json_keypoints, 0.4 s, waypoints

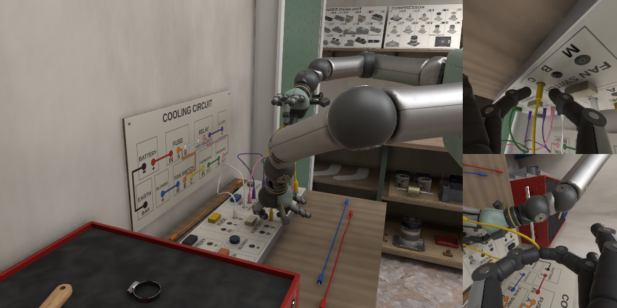R 538 38 323, 10 90 -42, 5 41 91, 0, tips 0 -9 129, 23 77 145, 0 5 132, -23 77 145. L 561 55 60, 15 -55 -82, 91 40 -10, 24, tips 0 22 145, 23 -100 132, 0 -20 146, -23 -98 133. Base. Camera 381 1023 544, 29 -91 -29, -95 -30 1
{"right": {"points": [525.7, -70.3, 372.8, 537.3, 34.0, 313.8, 538.4, 42.3, 332.0], "thumb": [0.0, -9.0, 129.1], "index": [23.0, 77.4, 144.8], "middle": [0.0, 5.3, 131.7], "ring": [-23.0, 77.4, 144.8]}, "left": {"points": [542.7, 121.4, 158.5, 580.8, 63.9, 57.8, 540.6, 46.2, 62.4], "thumb": [0.0, 21.8, 144.7], "index": [23.0, -99.6, 131.9], "middle": [0.0, -20.0, 146.5], "ring": [-23.0, -98.4, 132.9]}, "base": [0.0, 0.0, 0.000]}

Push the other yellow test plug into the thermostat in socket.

{"right": {"points": [525.6, -69.3, 373.4, 537.1, 34.9, 314.2, 538.2, 43.2, 332.4], "thumb": [0.0, -1.2, 124.4], "index": [23.0, 77.8, 144.7], "middle": [0.0, -8.4, 122.4], "ring": [-23.0, 77.8, 144.7]}, "left": {"points": [446.6, 146.7, 186.6, 498.2, 103.7, 84.8, 464.2, 75.8, 88.9], "thumb": [0.0, 21.7, 144.3], "index": [23.0, -103.3, 128.5], "middle": [0.0, -19.8, 146.5], "ring": [-23.0, -102.0, 129.4]}}
